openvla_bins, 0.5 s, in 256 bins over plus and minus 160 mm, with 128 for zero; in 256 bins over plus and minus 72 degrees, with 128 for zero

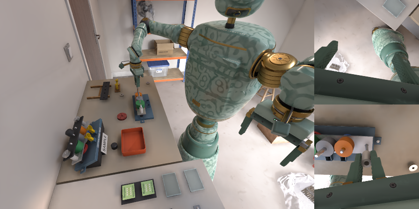R -127 -131 966, -2 77 64, -44 -58 68, 17. L 297 113 425, -2 77 63, -54 -54 65, 110. Base. Camera 1528, 2 -77 -63

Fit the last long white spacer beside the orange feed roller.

128 156 151 128 128 128 21 128 128 128 128 128 128 255 128 128 128
